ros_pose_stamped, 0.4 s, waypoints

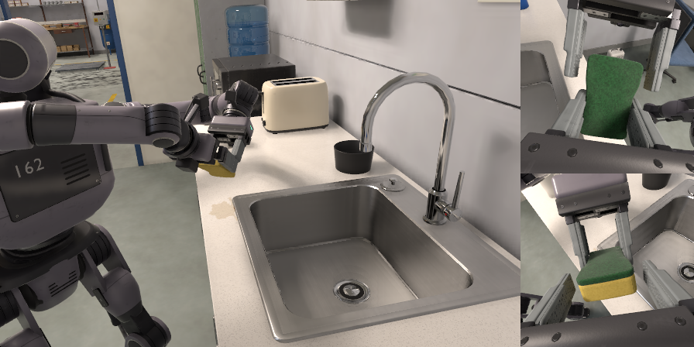R 455 188 1098, -19 74 -64, 97 23 -1, 94. L 446 226 1079, 20 -80 -57, -97 -24 0, 55. Camera 1002 -413 1426, -52 75 -41, 83 55 -5
right_pose: {position: {x: 0.4545, y: 0.1881, z: 1.0984}, orientation: {x: -0.565, y: -0.709, z: -0.257, w: 0.335}}
right_gripper: {position: 0.0940}
left_pose: {position: {x: 0.4459, y: 0.2256, z: 1.0795}, orientation: {x: 0.698, y: -0.547, z: 0.365, w: 0.285}}
left_gripper: {position: 0.0549}

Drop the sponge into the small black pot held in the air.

right_pose: {position: {x: 0.4536, y: 0.1935, z: 1.0944}, orientation: {x: -0.565, y: -0.709, z: -0.257, w: 0.335}}
left_pose: {position: {x: 0.4459, y: 0.2255, z: 1.0796}, orientation: {x: 0.698, y: -0.546, z: 0.365, w: 0.285}}
left_gripper: {position: 0.0538}
